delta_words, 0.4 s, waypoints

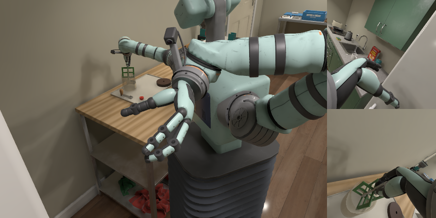R -252 599 1509, -9 99 8, 11 -7 99, 2, tips 13 33 105, 20 49 106, 6 45 105. L -46 215 291, -88 27 -39, -42 -5 91, 81, tips 13 10 103, 18 -89 104, 3 -89 105. Base. Camera 779, -2 53 85, 100 4 0

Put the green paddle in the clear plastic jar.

R left 5 down 34 away 4 tipnear 4 tipright 4 close 2t501507498i499495498m500498499 L right 0 tipaway 0 B500500500
